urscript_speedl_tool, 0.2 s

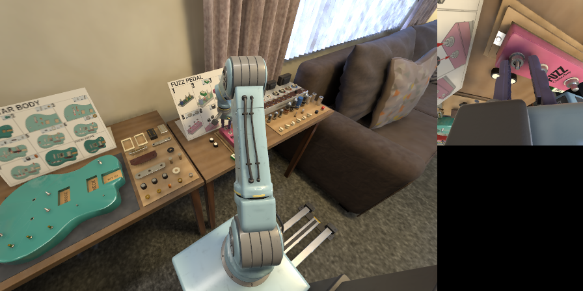R 28 579 683, 0 100 -1, 95 0 -30, 23. Camera 1447, 0 73 68, 100 0 0

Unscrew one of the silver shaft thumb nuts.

speedl(in_tool([0.023, 0.002, -0.003, 0.04, 0.02, 2.24]), a=5)
rq_move(172)
